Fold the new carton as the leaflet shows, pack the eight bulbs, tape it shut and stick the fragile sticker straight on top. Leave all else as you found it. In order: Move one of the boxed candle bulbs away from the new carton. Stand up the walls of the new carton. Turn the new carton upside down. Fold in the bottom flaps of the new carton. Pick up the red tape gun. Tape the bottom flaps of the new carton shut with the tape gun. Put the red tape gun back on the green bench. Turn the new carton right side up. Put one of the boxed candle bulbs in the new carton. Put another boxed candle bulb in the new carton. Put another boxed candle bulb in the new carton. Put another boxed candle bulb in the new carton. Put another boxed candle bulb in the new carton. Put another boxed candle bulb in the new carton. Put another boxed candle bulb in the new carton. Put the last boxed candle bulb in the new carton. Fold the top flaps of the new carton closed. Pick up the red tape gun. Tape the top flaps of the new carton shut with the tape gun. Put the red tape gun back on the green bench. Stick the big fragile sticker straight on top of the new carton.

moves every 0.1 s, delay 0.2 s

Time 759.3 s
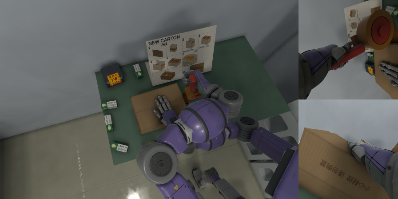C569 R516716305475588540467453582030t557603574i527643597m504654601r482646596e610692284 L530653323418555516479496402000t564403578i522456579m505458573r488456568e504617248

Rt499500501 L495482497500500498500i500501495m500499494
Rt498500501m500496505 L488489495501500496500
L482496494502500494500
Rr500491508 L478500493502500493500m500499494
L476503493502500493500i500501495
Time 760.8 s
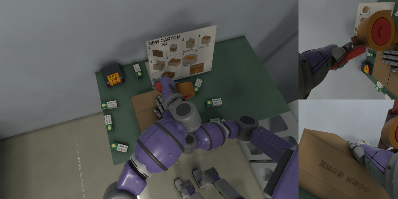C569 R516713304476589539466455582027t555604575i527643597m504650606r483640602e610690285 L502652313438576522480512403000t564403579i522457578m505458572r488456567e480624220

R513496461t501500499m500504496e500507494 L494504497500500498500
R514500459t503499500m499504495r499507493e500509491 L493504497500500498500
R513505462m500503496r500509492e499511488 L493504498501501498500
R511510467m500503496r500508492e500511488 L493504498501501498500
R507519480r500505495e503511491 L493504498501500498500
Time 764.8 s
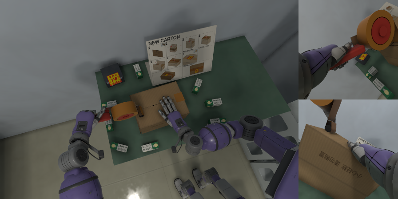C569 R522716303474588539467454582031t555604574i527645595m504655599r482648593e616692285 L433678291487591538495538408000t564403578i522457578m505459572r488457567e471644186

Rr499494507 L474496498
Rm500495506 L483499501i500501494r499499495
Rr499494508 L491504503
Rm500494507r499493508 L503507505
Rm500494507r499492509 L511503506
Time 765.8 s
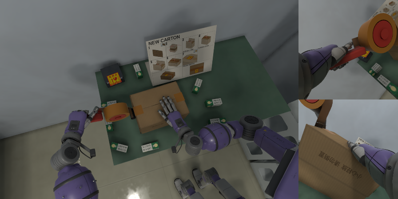C569 R522716303474588540467453582030t555604575i526644597m504654601r482647595e616692285 L428681292485591538494538408000t565404579i521460578m504460571r488458566e471645190

Ri500498502r500491510 L506516504r500499495
Rt501500500i501498502m502493508 L506517504i500500492
Rt501500500m502494507r501491510 L507515504500500498500
Ri501498502m502493507r502490510 L512501506499500504500
Rt501500500r502489511 L518484507497500510500m500498493e498484493
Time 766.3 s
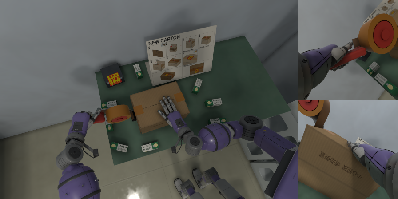C569 R522716303474588541467452582030t558603575i526643597m503654601r481646596e616692285 L429688293484591538494537407000t565404579i521461578m505461571r488458565e472648191

Rt500500501i501498502 L521474508495500513500
Rt499500500i501498502m502493507 L522473508494500513500
Rt497501500 L522475507494500513500
Rt498501500m502493507r501489511 L523476507495500514500
L523477506495500514500
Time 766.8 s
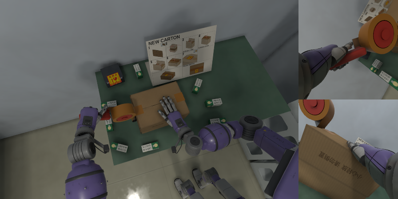C569 R523716303474588541467452582029t556604574i527643597m505654602r483646596e616693285 L436678295461587530485526405000t565404579i521461578m504461571r488458565e471640188

R500512498r501488511 L519479505495500512500
R501507499 L503486501498500505500m501498493
R501501499t499500500m501493508r501488512 L485493496501500498500
R500495499496499498500i500498502r501488512 L472496491502500492500i501500493
R501489497i499500500r501488511 L472492491502500491500
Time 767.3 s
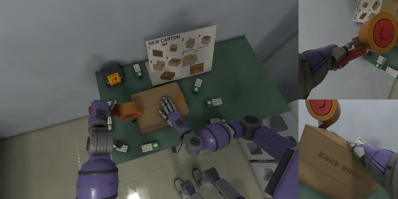C569 R523715303475588540467453582028t555604574i528642598m505652603r483644598e615692286 L440669296446580525482518403000t565404579i521461577m505461571r488458566e471637188

R509476493i499502499r501491508e502492507 L475477492502500492500
R518463490i500502498m500501498r501493506e505489511 L478461493502500493500
R523455489i500501499m499505494r499506495e505487511 L480451493502500493500
R522459489i500501498m499506493r499510491e502488509 L483454493502500493500
R514473492i500502497 L489469496
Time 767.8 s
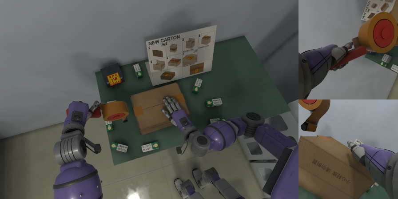C569 R528701300475589538466456583026t555604574i527642599m505649606r483634608e617688289 L427656292456585528484523404000t565404579i521461577m505461571r488458566e472634190

R505490496r500506494 L496489498500500497500
Rr500503497
R500500500
hold
hold
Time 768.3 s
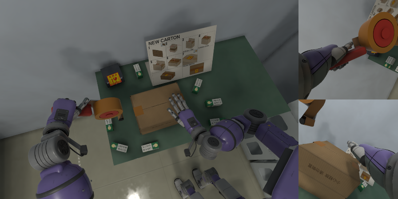C569 R532694298476590537466456583028t555604574i526641600m504653602r483645598e617686291 L424648291458586529484525404000t565404579i521461577m505461571r488458566e472632192

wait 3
R498503495 L525497508499500501500
R496504491 L550493516498500504500e500493494
R495505490 L565490520498500506500e501490498
R495505491 L564490519498499506500e502489506
R493505489 L565492520498500505500e503488514
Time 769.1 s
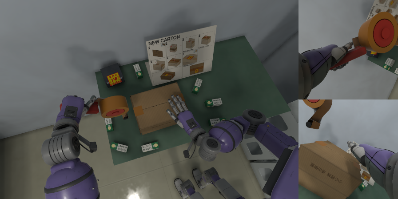C569 R531695296476590537466456583028t555604574i526641600m504653602r483645598e615687290 L436646295454584528483522404000t565404579i521461577m505461571r488458566e472630191

R494505489 L562492519498500505500
R494505489 L564492519497500505500
R494504490 L563490519497500505500
R494505490 L563491520498500505500e512481536
R494505490 L563491520498500505500e516479539
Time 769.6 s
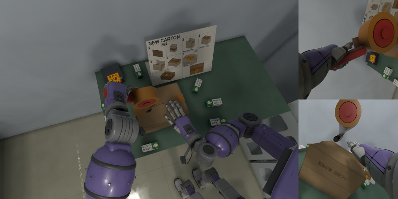C569 R528698291476590537466456583028t555604574i526641600m504653602r483645598e611689287 L468642305443578523481515403000t565404579i522461577m505461571r488458566e475623202

R494505490 L562491519498500506500e521476541
R494505489m502500501 L562492519497500506500
R492503487m509501500 L567491520498500504500
R491503488m515503499 L564494519498500501500t498499500i501499490
R491500490m521505497r503501499 L547496513t497499500m501496491
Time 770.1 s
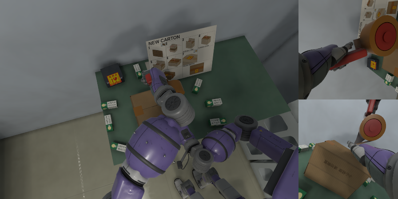C569 R526700286476590538469456584027t555604574i526641600m489650604r479644598e607691283 L498637315429568520479506402000t565404580i521463580m504462572r488459566e486612224

Rm525506497r504501499
R492497495m528505497 Lt497499500i501498486
Rm530509492 L507502500503497485500t496498499
Rm531509492r504500500 Lt496498499
Rm534510489 Lt496498499
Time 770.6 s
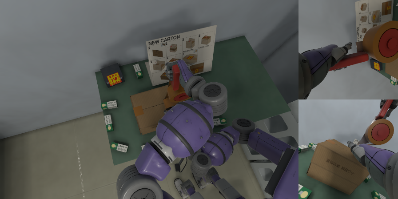C569 R525702284476590537473457586024t556604574i526641600m485646608r476645597e606692281 L510635319422560519477500403000t561403579i520464582m503464573r487459566e492608231

R494498497503492497500m536511488 L507505501504497484500t496498499m502495490
R494513497m539513484r503499501 L508514504507495481500e497507501
R495529498503493497500m541511486 L510525507510492477500e495515504
R495529498m544510485r503499501 L512528508511492475500t499500500i502497486e494519505
R497519499m523505491r506500501 L509523506510493478500i502498487
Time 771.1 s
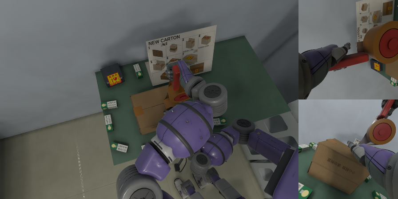C569 R525707284476590537472458586025t556604574i526641600m483647606r477646594e608694280 L511638320423561519479504402000t556400578i520465582m503464573r487459566e492610232

R500514500i499502497m495499502 L498516502505495487500t502502501m500497492r500498495
R500513499m485497505r502500501e505500501 L497512499503497491500t505503502
R500512500m487497505 L498510498t508504502
R501513500i499501498m490501499 L498509498t509505502r500498495
R502513500i500501498m495500499 L499506499
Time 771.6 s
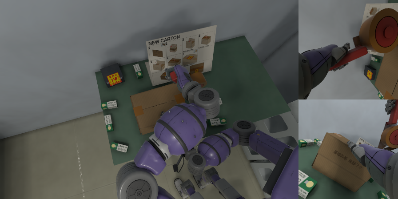C569 R523715283476589538466455583029t556604574i527643598m512653602r482646596e610695280 L514648322437574522489519402000t556400578i521464575m505462570r488459565e490616233

Ri500500499m494496504r501497503 Lt505503501
Ri500499500m494496504r501496505 L500499501500500499500
Ri500497503m493496504r502496505
Ri501499500m492495504 L501498501500500500500
Ri501496502m492495504r502495507 L506494503498501503500
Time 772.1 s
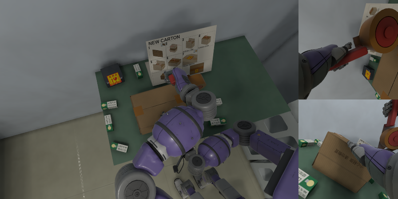C569 R523716283475588540466453581031t556604574i526645596m510655600r481648594e610696280 L514651322437574521489519402000t562403579i521464575m505462570r488460565e490617233

Ri501498499m491495504r502494507 L512489505495501508500
Ri501498500m491496502r502493508 L515485506493502511500
Ri501499500m492497501 L514486505494502511500
Ri500499501m494496503r501492509 L501492501
Ri500498502m497496505 L488498496499500500500
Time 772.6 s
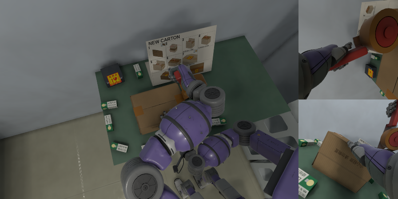C569 R523717283475588541466453581031t556604574i527645593m503656598r483648593e610696280 L518646324427567518485509402000t562403579i521464575m505462570r488460565e497612239

Ri500498503m498495506r501491510 L480502493500500497500
Ri499498504r501490511 L481503493501500496500e486502485
Rm499495507r501490511 L484504494501500496500
Ri499497504m500494507r501489512 L489505495
Rm500494507 L490507496500500497500
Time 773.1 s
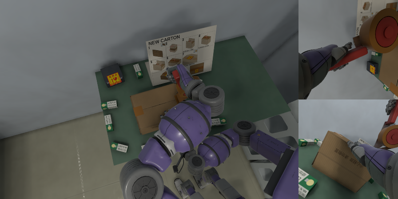C569 R523717283475588541466453581031t556604574i527645594m500655598r483648593e610696280 L512646321426565517484508402000t562403579i521464575m505462570r488460565e492613234

Ri499497504m501494507r501488512 L490507497500500497500
Rm502494507r500487513 L490508496500500497500
Ri499497504m502494508 L491509496500500498500
Rm503494507 L494507498500500499500
Ri499497504m503495506r500488513 L497506500
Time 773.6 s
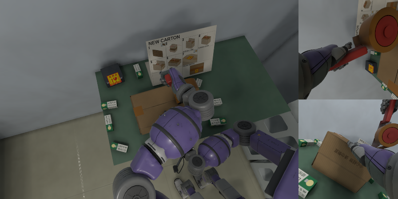C569 R523716283475588541466452581030t556604574i527644596m501654600r483647595e610696280 L507649319429568518485510402000t562403578i521464574m505462570r488460565e488615229

Rm504494508r500487513
Rm505494507r500486514
Rm505493508 L498505500
Ri499497504r500486514 L489508497500500499500
Rm504494507 L479512494501500495500
